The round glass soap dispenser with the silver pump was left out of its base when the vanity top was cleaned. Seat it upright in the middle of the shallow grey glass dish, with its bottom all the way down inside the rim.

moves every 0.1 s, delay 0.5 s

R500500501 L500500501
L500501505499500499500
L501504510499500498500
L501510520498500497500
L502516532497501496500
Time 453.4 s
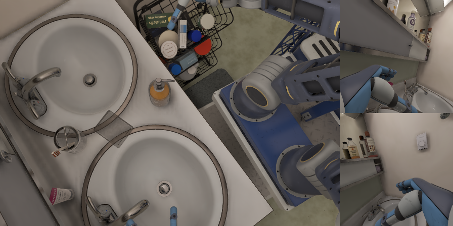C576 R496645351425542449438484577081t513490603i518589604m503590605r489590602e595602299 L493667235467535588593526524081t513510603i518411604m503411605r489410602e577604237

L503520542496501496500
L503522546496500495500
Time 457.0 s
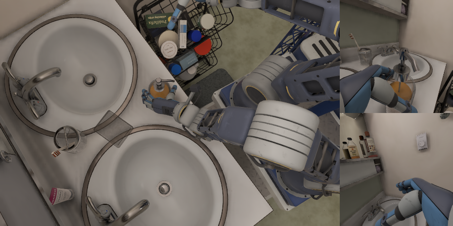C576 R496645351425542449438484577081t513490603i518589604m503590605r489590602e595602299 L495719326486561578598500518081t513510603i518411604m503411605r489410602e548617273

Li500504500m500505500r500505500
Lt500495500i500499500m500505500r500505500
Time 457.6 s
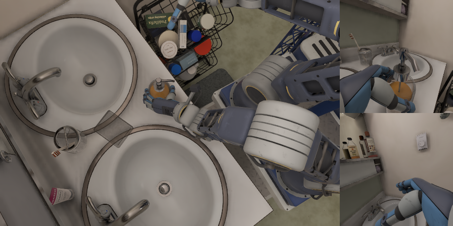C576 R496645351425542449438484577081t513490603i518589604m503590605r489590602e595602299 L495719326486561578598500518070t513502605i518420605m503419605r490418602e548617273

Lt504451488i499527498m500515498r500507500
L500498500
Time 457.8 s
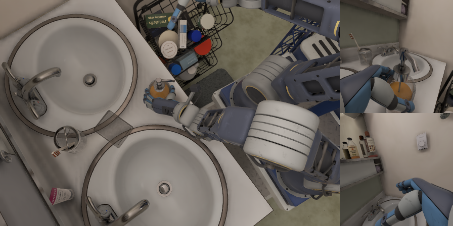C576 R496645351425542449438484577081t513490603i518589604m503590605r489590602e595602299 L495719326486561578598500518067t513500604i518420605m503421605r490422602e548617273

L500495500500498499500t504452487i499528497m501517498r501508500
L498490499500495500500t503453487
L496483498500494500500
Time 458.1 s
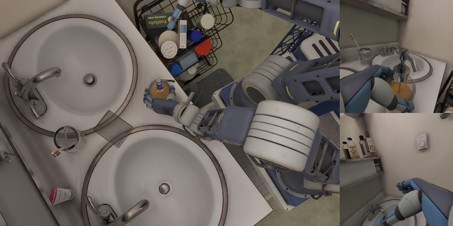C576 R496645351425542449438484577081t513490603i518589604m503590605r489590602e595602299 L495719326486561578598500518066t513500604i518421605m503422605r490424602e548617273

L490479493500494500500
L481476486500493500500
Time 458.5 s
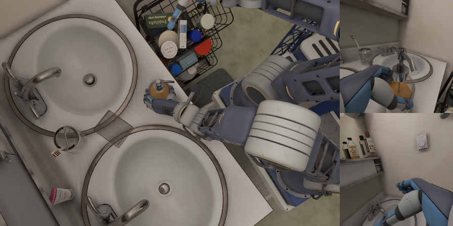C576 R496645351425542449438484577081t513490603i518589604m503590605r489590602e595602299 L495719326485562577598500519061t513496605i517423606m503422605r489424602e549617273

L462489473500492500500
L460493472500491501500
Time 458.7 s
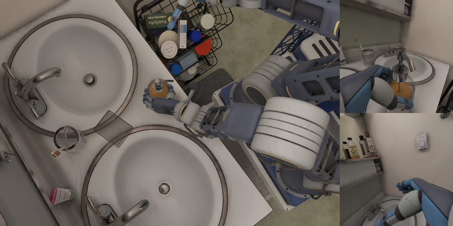C576 R496645351425542449438484577081t513490603i518589604m503590605r489590602e595602299 L495717326483562577598500522061t513496605i517423606m503422605r489424602e552614274

L460497472500491501500
L462500473500492500500
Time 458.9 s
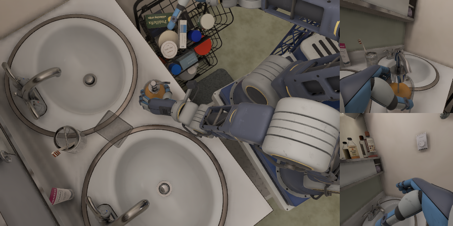C576 R496645351425542449438484577081t513490603i518589604m503590605r489590602e595602299 L490711323478562576596500528061t513496605i517424606m503422605r489424602e555612272

L466504475500492500500
L472507480500493500500
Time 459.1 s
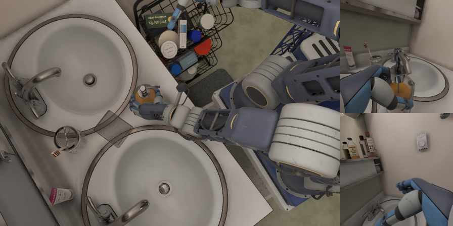C576 R496645351425542449438484577081t513490603i518589604m503590605r489590602e595602299 L482707317474562574594499534061t513496605i517424606m503422605r489424602e556611270

L481509487500494500500e488510506
L491509493500495500500e492507510
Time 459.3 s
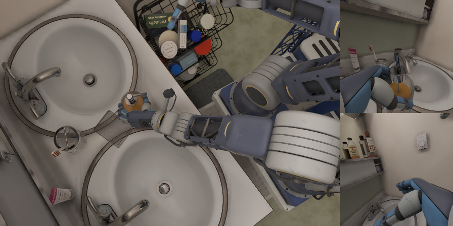C576 R496645351425542449438484577081t513490603i518589604m503590605r489590602e595602299 L473706311468561572592500540061t513496605i517424606m503422605r489424602e554612268

L497506499499497501500e496505508
hold
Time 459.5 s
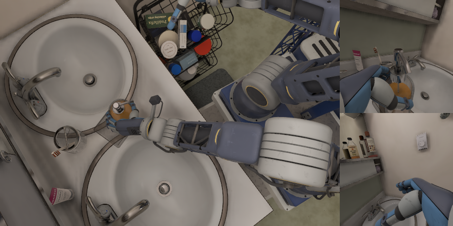C576 R496645351425542449438484577081t513490603i518589604m503590605r489590602e595602299 L467706306465561571590500545061t513496605i517424606m503422605r489424602e550615266

L501499500500499500500
hold
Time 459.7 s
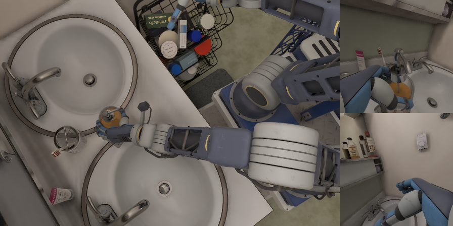C576 R496645351425542449438484577081t513490603i518589604m503590605r489590602e595602299 L458708300461561568586499550061t513496605i517424606m503422605r489424602e547617265

hold
L500500502497500499500
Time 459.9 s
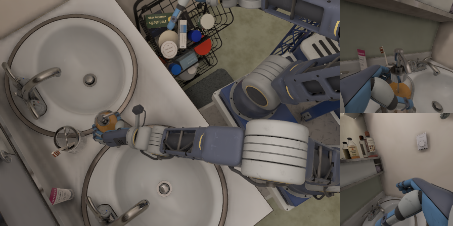C576 R496645351425542449438484577081t513490603i518589604m503590605r489590602e595601299 L455710298458561567584499554061t513496605i517424606m503422605r489424602e545619267

L500502504495500498500
L500503504496500498500
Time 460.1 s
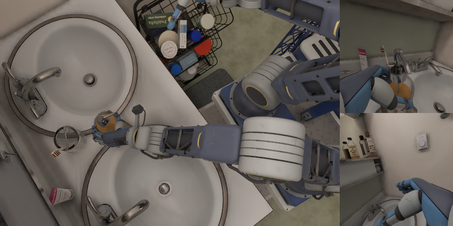C576 R496645351425542449438484577081t513490603i518589604m503590605r489590602e595602299 L455711298457562566584500555061t513496605i517424606m503422605r489424602e545620268

L500505502497500499500
L500506501
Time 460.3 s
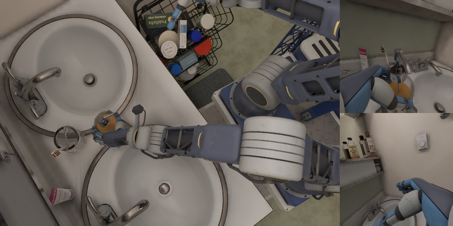C576 R496645351425542449438484577081t513490603i518589604m503590605r489590602e595602299 L455711298456561566583500555061t513496605i517424606m503422605r489424602e545620268

L500506500
L501505500t502453487i500527497
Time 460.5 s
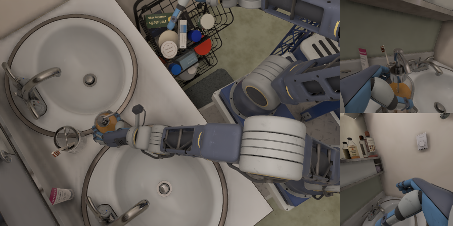C576 R496645351425542449438484577081t513490603i518589604m503590605r489590602e595602299 L455711298457563565583500555061t513496605i517424606m503422605r489424602e545620269

L501504500
L500503500
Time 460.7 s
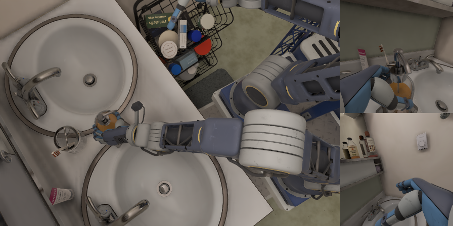C576 R496645351425542449438484577081t513490603i518589604m503590605r489590602e595602299 L455712299458565563583501555061t513496605i517424606m503422605r489424602e545620271

L500501500
hold
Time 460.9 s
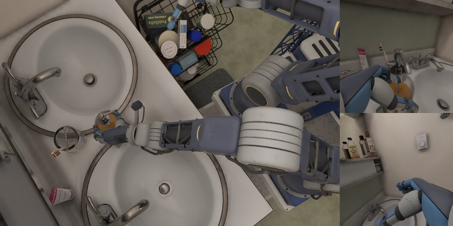C576 R496645351425542449438484577081t513490603i518589604m503590605r489590602e595602299 L455714299458566562583501555061t513496605i517424606m503422605r489424602e544621272

hold
hold
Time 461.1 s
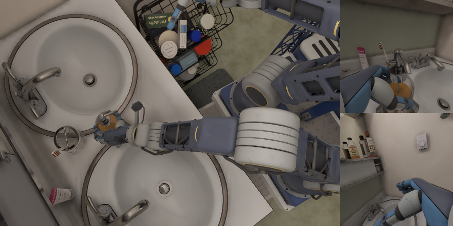C576 R496645351425542449438484577081t513490603i518589604m503590605r489590602e595602299 L455715299458566562583501555061t513496605i517424606m503422605r489424602e543621272

L500500501t502463493i499520499m501513499r500506500
Lt500487500i500507500m500504500r500502500
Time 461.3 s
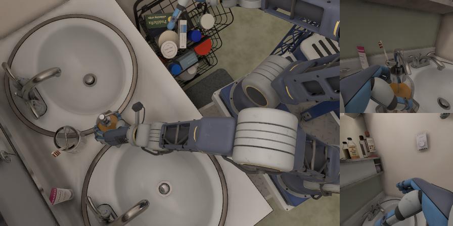C576 R496645351425542449438484577081t513490603i518589604m503590605r489590602e595602299 L455716299458566562583501555061t512496605i518424606m503422605r489424602e543622272

L501500500t500501500i500499500m500499500r500499500
L501500500t500503500i500497500m500497500r500497500
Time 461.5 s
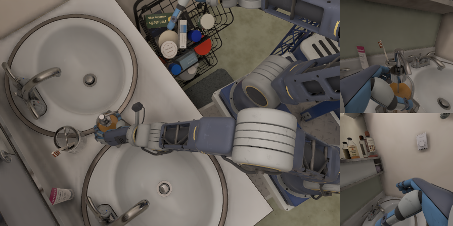C576 R496645351425542449438484577081t513490603i518589604m503590605r489590602e595602299 L455716299458566562583501555061t512496605i518424606m503422605r489424602e543622272

Lt500504500i500495500m500495500r500495500
Lt500514498i500491500m500488500r500490500
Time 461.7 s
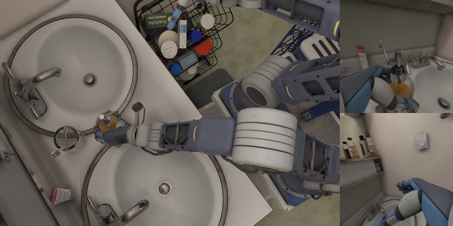C576 R496645351425542449438484577081t513490603i518589604m503590605r489590602e595602299 L455716299458566562583501555061t512496605i518424606m503422605r489424602e543622272

Lt500512498i500491499m500491500
Lt500507499r500493500
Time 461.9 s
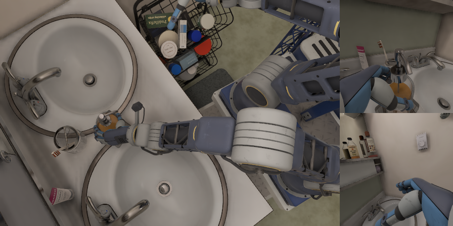C576 R496645351425542449438484577081t513490603i518589604m503590605r489590602e595602299 L455717299458566562583501555063t512498605i518423605m503422605r489423602e543622272

Lr500496500
Lt500499500
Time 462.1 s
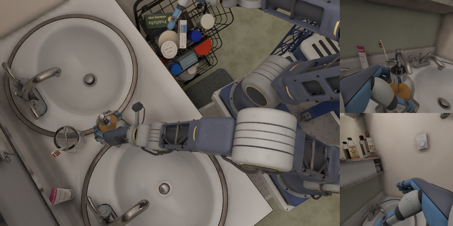C576 R496645351425542449438484577081t513490603i518589604m503590605r489590602e595602299 L455717299458566562583501555067t512500604i518421605m503420605r489422602e543622272

L501499500
L503496497
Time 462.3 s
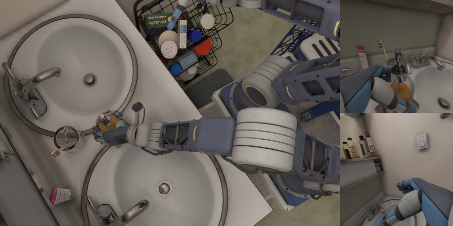C576 R496645351425542449438484577081t513490603i518589604m503590605r489590602e595602299 L455717299458566562583501555076t512505604i518417605m503415605r489417602e543622272

L505492493
L509484486
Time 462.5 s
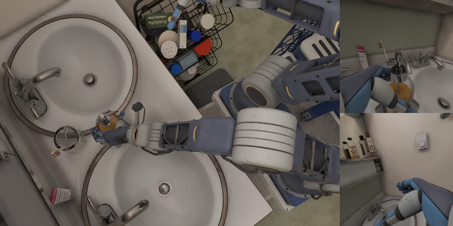C576 R496645351425542449438484577081t513490603i518589604m503590605r489590602e595602299 L455717299458566562583501555081t512512603i518411604m503410605r489412602e543622272

L513476480
L517468476
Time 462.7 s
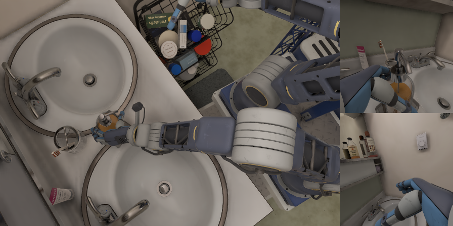C576 R496645351425542449438484577081t513490603i518589604m503590605r489590602e595602299 L455717299458566562583501555081t512512603i518411604m503410605r489410602e543622272

L518464475
L516465477
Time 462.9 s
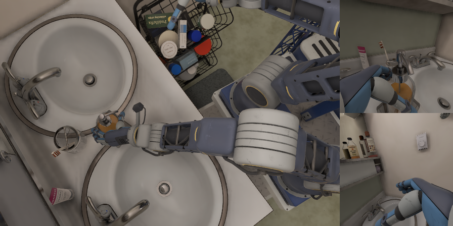C576 R496645351425542449438484577081t513490603i518589604m503590605r489590602e595602299 L456716298458566562583501555081t512511603i518411604m503410605r489410602e543622272

L513469482
L509477488
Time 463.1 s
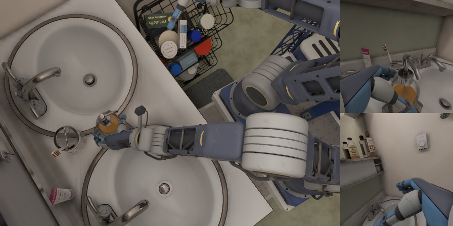C576 R496645351425542449438484577081t513490603i518589604m503590605r489590602e595602299 L458711295458566562583501555081t512511603i518411604m503410605r489410602e546619269

L505485494
L502493498
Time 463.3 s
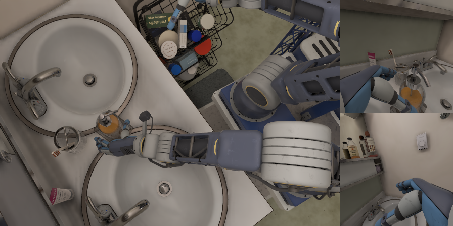C576 R496645351425542449438484577081t513490603i518589604m503590605r489590602e595602299 L462704289458566562583501555081t512511603i518411604m503410605r489410602e552614265

hold
hold
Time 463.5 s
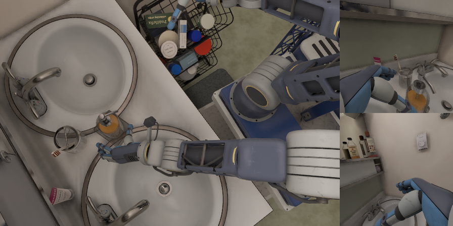C576 R496645351425542449438484577081t513490603i518589604m503590605r489590602e595602299 L465698285458566562583501555081t512511603i518411604m503410605r489410602e559609261

hold
hold
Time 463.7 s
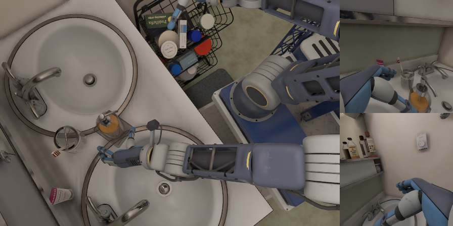C576 R496645351425542449438484577081t513490603i518589604m503590605r489590602e595602299 L467692282458566562583501555081t512511603i518411604m503410605r489410602e564606259

hold
hold
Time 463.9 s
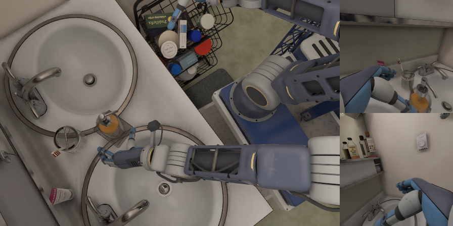C576 R496645351425542449438484577081t513490603i518589604m503590605r489590602e595602299 L467691281458566562583501555081t512511603i518411604m503410605r489410602e566605259

L500499502
hold
hold
L500500500
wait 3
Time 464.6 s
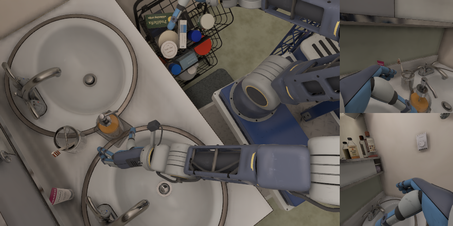C576 R496645351425542449438484577081t513490603i518589604m503590605r489590602e595602299 L467691282458566562583501555081t512511603i518411604m503410605r489410602e566605259

hold
hold
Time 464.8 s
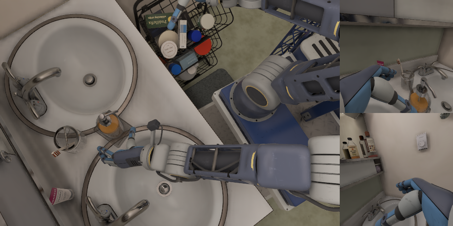C576 R496645351425542449438484577081t513490603i518589604m503590605r489590602e595602299 L467691282458566562583501555081t512511603i518411604m503410605r489410602e566605259

hold
hold
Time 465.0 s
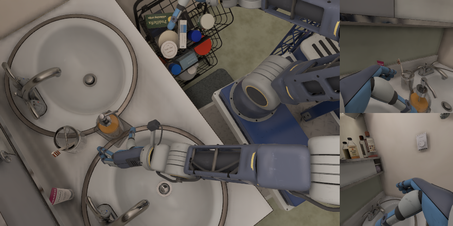C576 R496645351425542449438484577081t513490603i518589604m503590605r489590602e595602299 L467691282458566562583501555081t512511603i518411604m503410605r489410602e566605259

hold
hold
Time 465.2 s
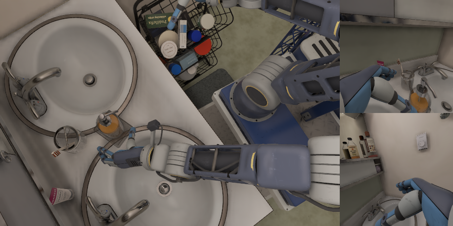C576 R496645351425542449438484577081t513490603i518589604m503590605r489590602e595602299 L467691282458566562583501555081t512511603i518411604m503410605r489410602e566605259

hold
hold
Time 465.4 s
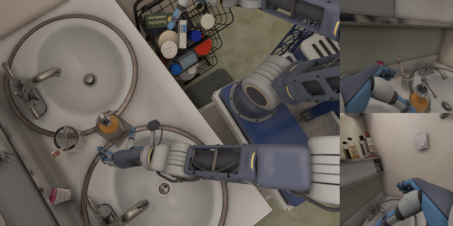C576 R496645351425542449438484577081t513490603i518589604m503590605r489590602e595602299 L467691282458566562583501555081t512511603i518411604m503410605r489410602e566605259

done
